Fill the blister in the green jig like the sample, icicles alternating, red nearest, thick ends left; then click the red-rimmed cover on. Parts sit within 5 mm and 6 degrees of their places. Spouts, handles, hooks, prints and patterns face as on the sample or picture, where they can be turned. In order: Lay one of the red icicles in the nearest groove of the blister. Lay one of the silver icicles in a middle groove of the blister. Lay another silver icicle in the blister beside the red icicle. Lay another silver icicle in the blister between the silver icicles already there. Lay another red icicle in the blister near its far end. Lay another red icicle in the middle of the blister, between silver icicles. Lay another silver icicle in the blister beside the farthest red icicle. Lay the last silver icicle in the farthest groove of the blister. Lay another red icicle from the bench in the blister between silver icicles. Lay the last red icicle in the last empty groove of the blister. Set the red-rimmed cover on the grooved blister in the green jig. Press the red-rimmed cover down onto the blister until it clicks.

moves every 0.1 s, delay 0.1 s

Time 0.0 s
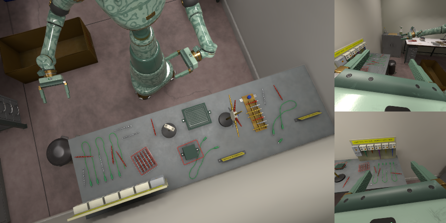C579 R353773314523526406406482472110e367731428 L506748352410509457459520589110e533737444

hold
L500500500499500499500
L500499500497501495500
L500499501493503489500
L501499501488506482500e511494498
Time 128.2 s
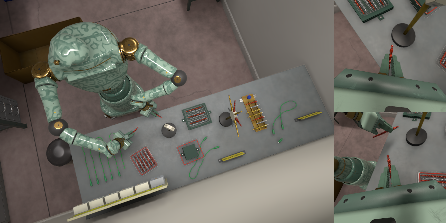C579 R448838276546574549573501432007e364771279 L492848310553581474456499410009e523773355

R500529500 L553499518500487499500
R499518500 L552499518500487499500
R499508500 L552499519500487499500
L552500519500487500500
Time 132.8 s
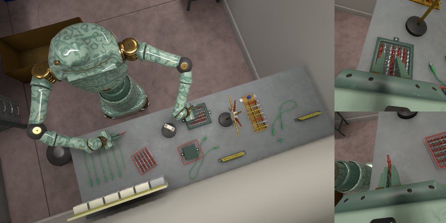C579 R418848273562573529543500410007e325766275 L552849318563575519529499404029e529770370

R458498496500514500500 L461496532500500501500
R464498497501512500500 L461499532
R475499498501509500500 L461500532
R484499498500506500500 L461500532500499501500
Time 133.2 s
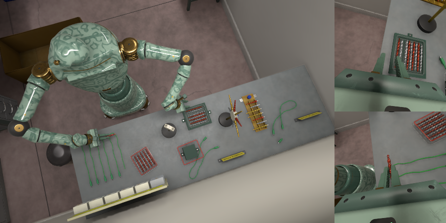C579 R401847272567572516524500403007e309762279 L536847331563576518528499404029e530769378

R492499500 L465500528
L470500525501500501500
L478500518501500501500
L485500512
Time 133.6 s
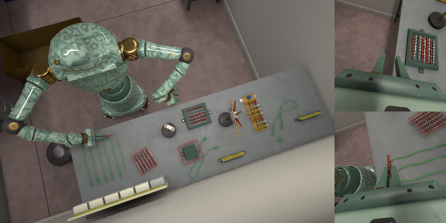C579 R398847272568572514520500402007e308761279 L522847342562576518528499404029e530770380

L493500506
hold
hold
hold
B500504500
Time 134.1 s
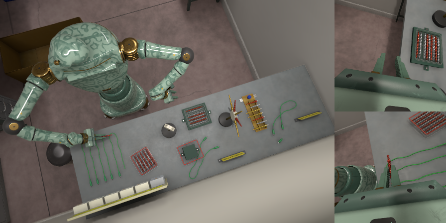C579 R398847272568572514520500402007e308761279 L520847344562577518529500404029e530770380

B500511500
B500520500
B499528501
B499535501
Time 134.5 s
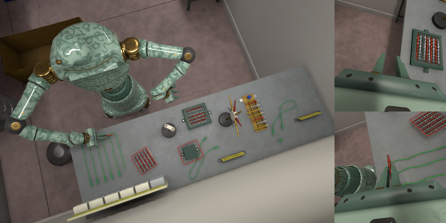C579 R403847273568572514520500402007e315761282 L525847346562576518529500404029e537770382

B499541501
B500547500
B499551501
B499556501
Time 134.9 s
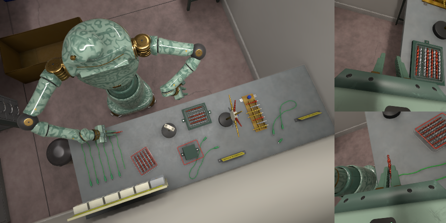C579 R421847279568572514521500402007e333761287 L542847352562576519529500404029e555770389

B499558501
B499560501
B499559501
B499558501
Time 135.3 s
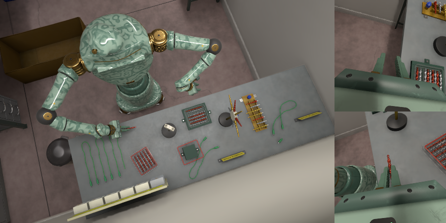C579 R442847286568572514521500402007e351761293 L563847359562577519529500404029e573770395

B499557501
B499555501
B499549501
B499544501
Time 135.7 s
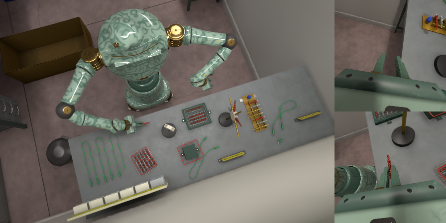C579 R467847294567572514521500402007e379761302 L588847368561577519530500404029e600770405

B500538501
B500531501
B500523501
B500516500
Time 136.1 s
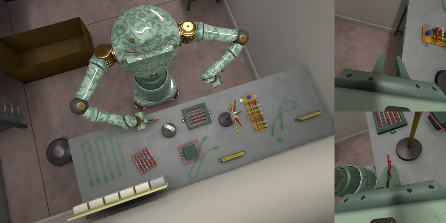C579 R482847299567573515522500402007e392761306 L603847373561577519530500405029e613770409

hold
hold
hold
hold
